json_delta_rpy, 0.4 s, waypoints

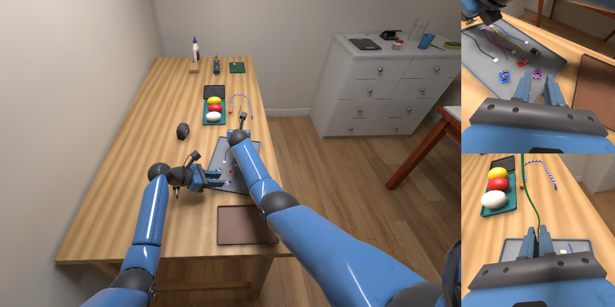R 860 -190 49, 81 -17 -56, -21 -98 0, 11. L 618 -64 45, 15 -84 -52, -98 -18 0, 30. Camera 110 -15 707, 69 -13 -72, -18 -98 0

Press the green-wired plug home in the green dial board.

{"right": {"position": {"x": -16.1, "y": -37.7, "z": 0.5}, "rotation": {"roll": -0.5, "pitch": -2.1, "yaw": 1.4}, "grip": 0.00}}
